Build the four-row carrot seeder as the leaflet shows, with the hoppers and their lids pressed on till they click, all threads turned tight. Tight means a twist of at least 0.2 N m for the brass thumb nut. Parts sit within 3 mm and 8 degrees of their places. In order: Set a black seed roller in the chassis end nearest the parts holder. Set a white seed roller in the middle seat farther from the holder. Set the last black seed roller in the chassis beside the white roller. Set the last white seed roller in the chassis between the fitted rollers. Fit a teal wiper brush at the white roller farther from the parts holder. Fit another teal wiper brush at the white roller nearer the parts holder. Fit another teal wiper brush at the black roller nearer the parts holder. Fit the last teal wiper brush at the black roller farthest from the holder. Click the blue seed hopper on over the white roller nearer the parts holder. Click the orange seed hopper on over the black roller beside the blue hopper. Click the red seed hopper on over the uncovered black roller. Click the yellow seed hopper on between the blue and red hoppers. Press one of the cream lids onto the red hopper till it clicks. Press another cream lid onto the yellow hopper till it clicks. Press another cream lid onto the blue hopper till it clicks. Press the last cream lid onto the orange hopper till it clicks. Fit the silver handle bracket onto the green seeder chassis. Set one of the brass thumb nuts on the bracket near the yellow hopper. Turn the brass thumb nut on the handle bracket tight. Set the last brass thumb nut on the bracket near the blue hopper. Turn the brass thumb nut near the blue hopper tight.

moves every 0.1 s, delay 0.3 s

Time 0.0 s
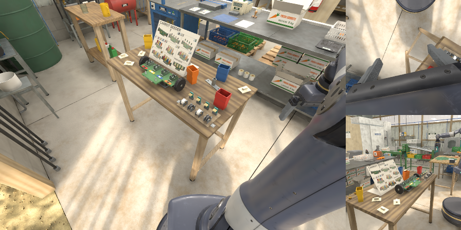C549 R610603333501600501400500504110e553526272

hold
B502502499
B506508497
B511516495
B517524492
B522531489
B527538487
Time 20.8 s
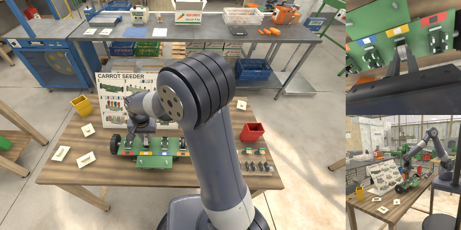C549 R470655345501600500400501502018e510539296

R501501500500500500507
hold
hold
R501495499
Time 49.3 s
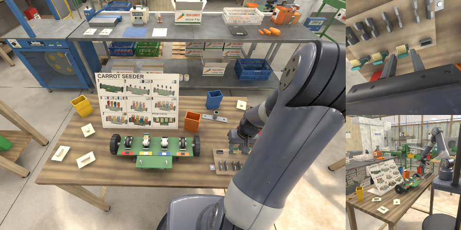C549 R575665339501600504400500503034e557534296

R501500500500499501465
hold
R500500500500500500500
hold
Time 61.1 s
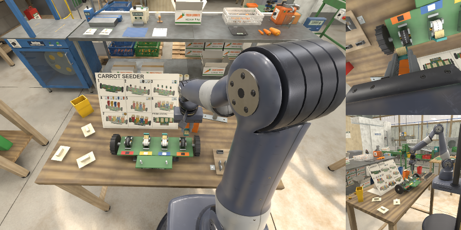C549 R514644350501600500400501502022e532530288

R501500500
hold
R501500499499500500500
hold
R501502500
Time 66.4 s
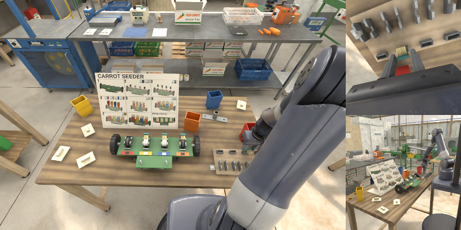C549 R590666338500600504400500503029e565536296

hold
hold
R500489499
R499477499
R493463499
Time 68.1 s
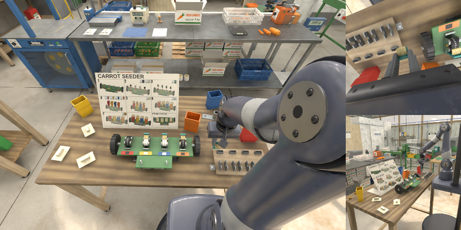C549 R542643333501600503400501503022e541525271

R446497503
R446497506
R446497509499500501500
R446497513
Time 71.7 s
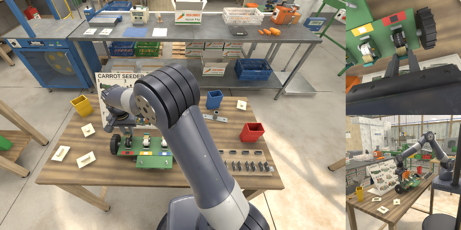C549 R449653352500600499400500502022e498547301

hold
R501500500500500500500
R501499500
R501494500
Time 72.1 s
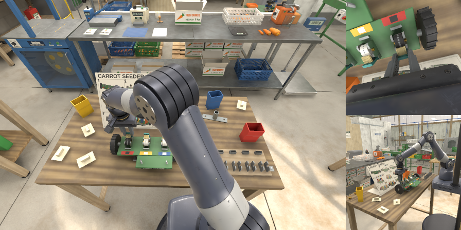C549 R449654352500600500400500502032e498547301

R501484499
R506475501500502500500
R517470504500505500500
R530475509500508500535
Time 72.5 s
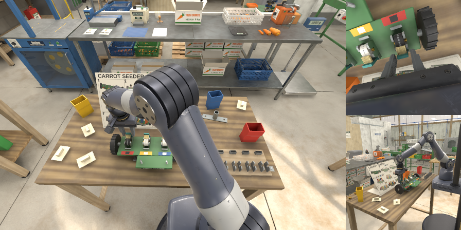C549 R449652352500600500400500502034e499546300

R542488514500512500500
R550496516500515500500
R551499516500515500500
R551500516500515500500
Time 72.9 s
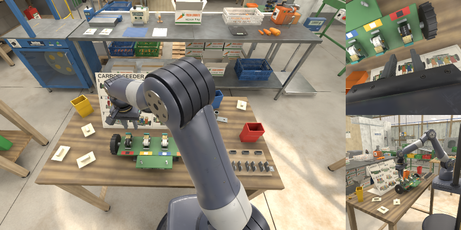C549 R459641355500600500401500512041e508541299

R552500517500515499500
R552500517500515499500
R551499517501515500500
R551500518501515500500
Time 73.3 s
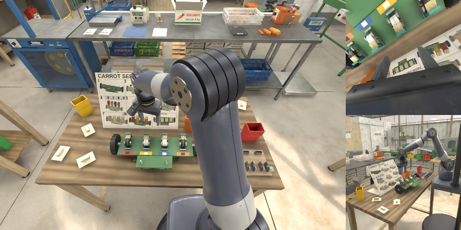C549 R481641362499600499406500535069e518538300

R549500520500515499500
R547500523500515499500
R547499527500516499500
R545499530500516500500
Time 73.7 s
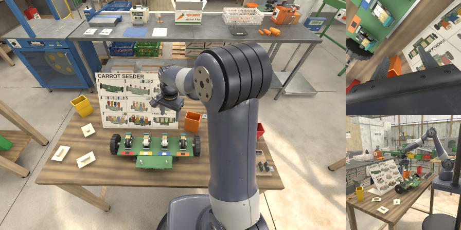C549 R503641370499600500417500555069e527537303

R542500532500515500500
R540500533501515499500
R540500535501515499500
R540500536500515500500
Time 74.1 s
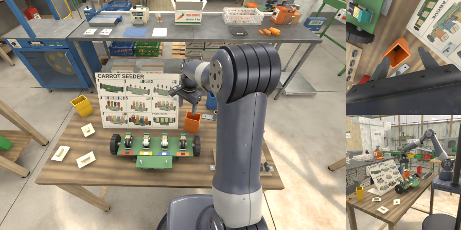C549 R524641383499600499432500574069e534542311

R539500537500515500500
R538500536501515499500
R539500536501515499500
R537501535501514500500
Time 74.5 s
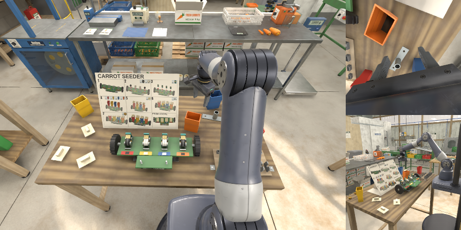C549 R541642399500600499451501587069e542551322

R535503533501514500500
R528508525500511500500
R516515514500506499500
R505514505501502499500
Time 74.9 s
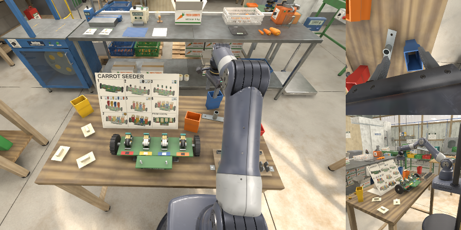C550 R558642415500600499472500596069e550566334

hold
R500500499
hold
hold
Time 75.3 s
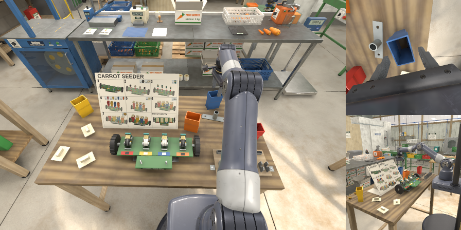C550 R564648420500600499480501598069e552573338

hold
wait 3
R500509497
R500519496500499501500
R500524497
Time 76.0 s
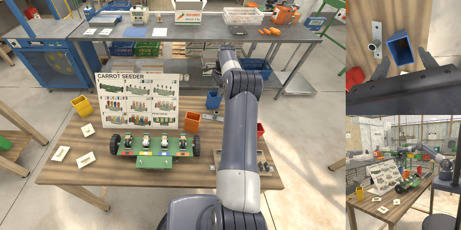C550 R564648420500600500480500598069e552573338

R500522498
R500513498
hold
hold
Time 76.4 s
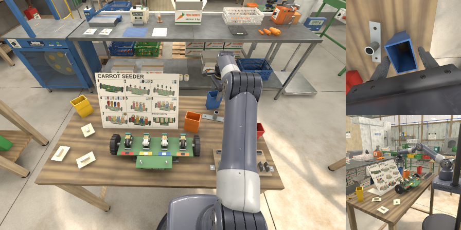C550 R564657419500600500479500598069e552575339

R501499499500500500460
R500499499500500500460
R500499499500500500460
R500499499500500500460
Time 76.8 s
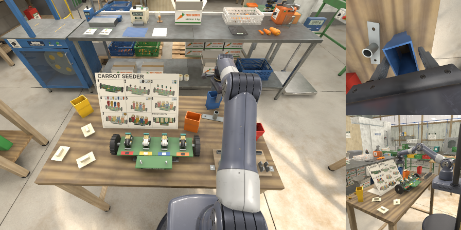C550 R564658419500600500479500598064e552575339

R500499500500500500490
R500499499500500500490
R500499499500500500490
hold
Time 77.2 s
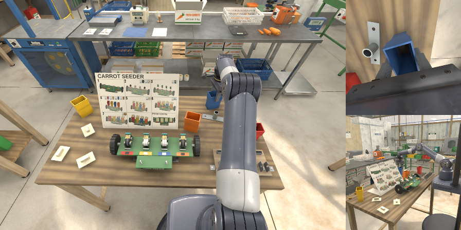C550 R564658419500600499479500598051e552576339

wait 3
R501489499
R501476499
R500461499
R498452498500499500500
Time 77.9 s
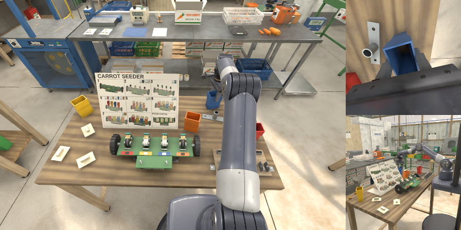C550 R564657419500600499479501598051e552575339

R493449492500496500500
R487453484500493500500
R477464474500488500500
R470478467500484500500
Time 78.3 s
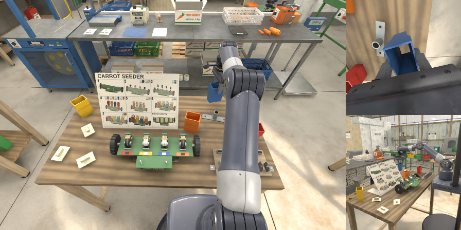C550 R562638418500600500477500597051e551568335

R467488464500482500500
R466493463500482500500
R466496462500482501500
R465496462499481501500
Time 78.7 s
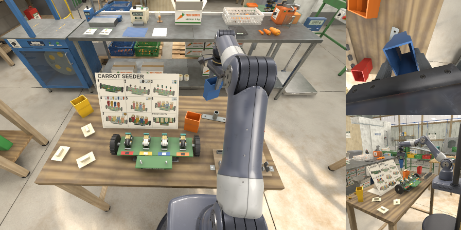C549 R550626405500600500455500589051e544551322

R466496463499482500500
R466497462500482500500
R467496463500482500500
R466496462500481501500
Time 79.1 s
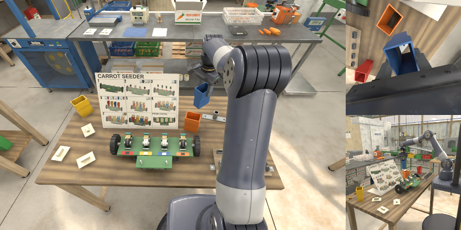C549 R534625389500600500432500573051e538540309

R466496463499481501500
R467496464499482500500
R466497463500482500500
R467497463500482501500
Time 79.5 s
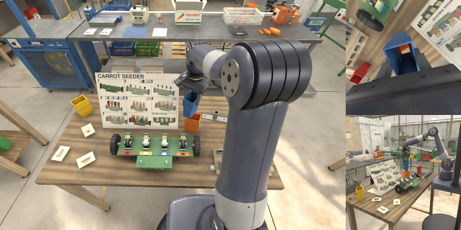C549 R519624374500600500414500551051e533533296

R467496463499482501500
R467497465499482500500
R468499466500483500500
R472503469500485501500
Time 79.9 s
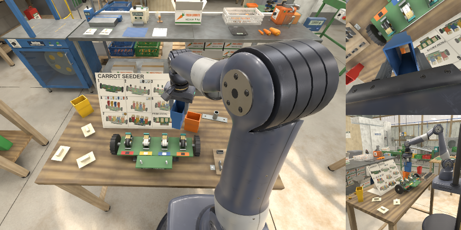C549 R504623357500600500403500525051e531529285

R483510480500491501500
R493515491500496500500
R498511497
hold
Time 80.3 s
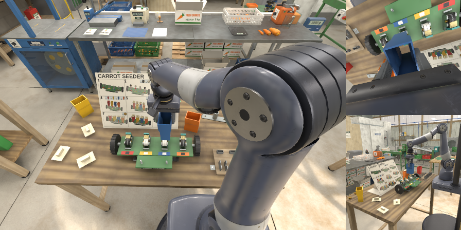C549 R492625345500600500400500504051e529527279

hold
hold
hold
hold
R502500501
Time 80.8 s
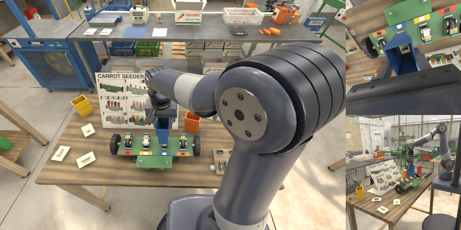C549 R491628344500600500400500503051e528528280

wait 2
R501499499500499500500
hold
R501501499
R501507500499500500500
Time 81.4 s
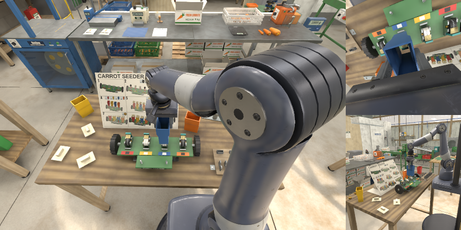C549 R491628345500600500400500503051e528528280

R501513500
R501518500
R501519499
R501518499
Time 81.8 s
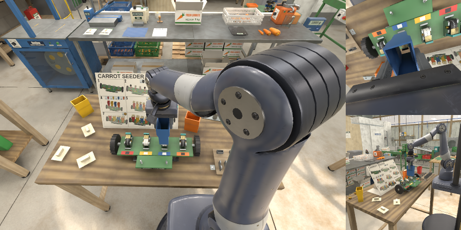C549 R491630345501600499400501502051e527529282

R501515499
R501509498
R500503496
R500503497
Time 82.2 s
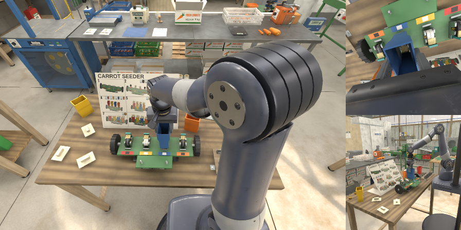C549 R491639344501600499400501502051e525530285

R501505499
R501509500
R501511500499500500500
R501510500
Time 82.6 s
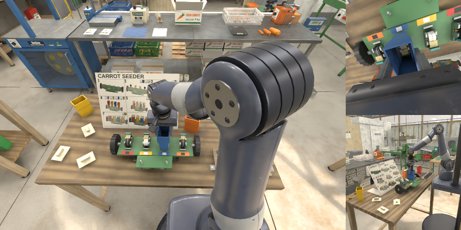C549 R491641344501600500400501502051e524530286

R500513500
hold
hold
R501510500
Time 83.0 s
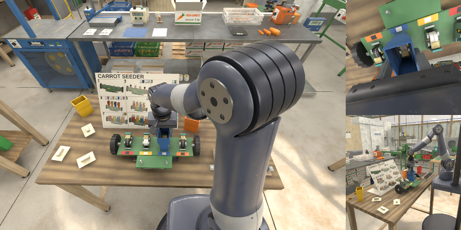C549 R491643344500600500400500502051e523531288

R501506500
R500502500
R500498500
R500497500
hold
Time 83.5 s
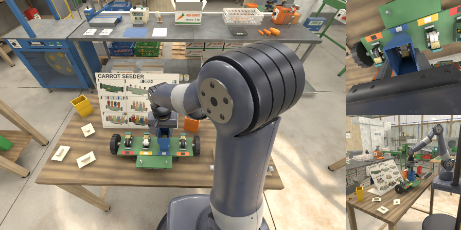C549 R491643344500600500400500502051e524531287

hold
R500497500499500500513
hold
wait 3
R501498500
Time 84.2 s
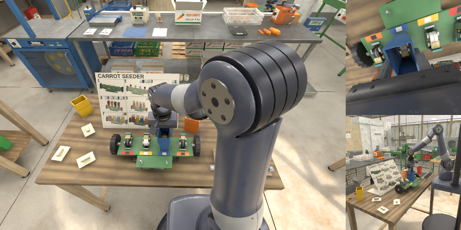C549 R491643344500600500400500502051e524531287

hold
hold
R501494499
R501484499
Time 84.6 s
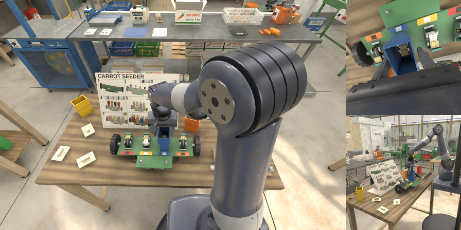C549 R491643344500600499400500502064e524531287

R502471500500499500500
R503458502500498500500
R507461506500494500500
R512477510500489500500
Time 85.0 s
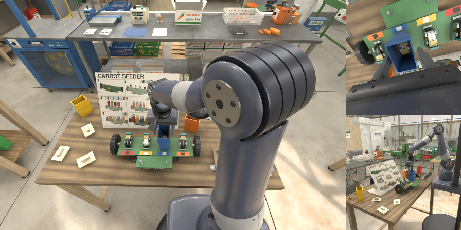C549 R492636344500600499400500502064e526529284

R516493514500484500506
R518504516500482500500
R519509517500482500500
R520510517500481501500
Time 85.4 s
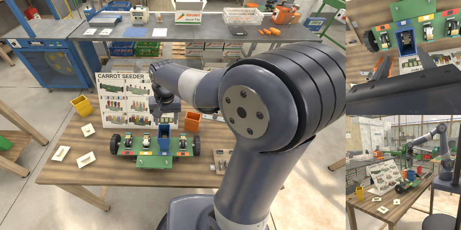C549 R496625348500600499401500486064e529528281

R520510516500481501500
R519509516500481500500
R518509516501481500500
R519510516501481500500
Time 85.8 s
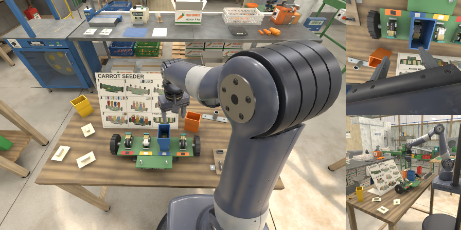C549 R504629356500600499409499459070e530529286

R519509516500482500500
R519509517500482500500
R519509516501481500500
R519509515501481500500
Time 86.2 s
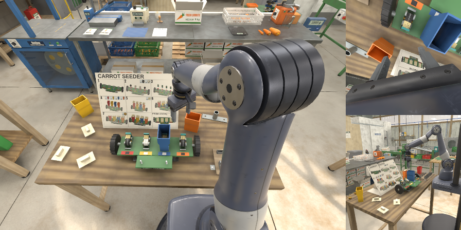C549 R512633363500600499424500435070e531532293

R519510516500481500500
R518509517500482501500
R518510515500483501500
R517512514500484500500
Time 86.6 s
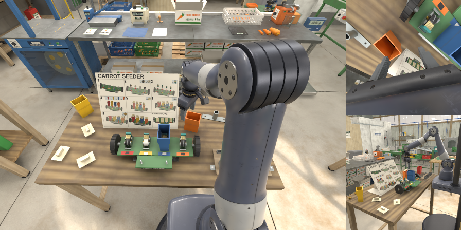C549 R521638371500600500447500415070e533535299

R513515511500487500500
R508519506501492500500
R504516501
R501508500
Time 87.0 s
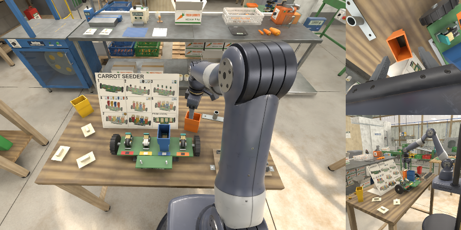C549 R528643377500600499468499405070e535538306

R500501499500500500500
hold
R501499499
R500504499
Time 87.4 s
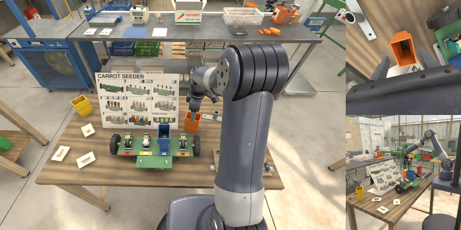C549 R528648377500600500471500404070e535540309

R497514499500501500500
R497521499500502500500
R499523499
R500517498
R500508499
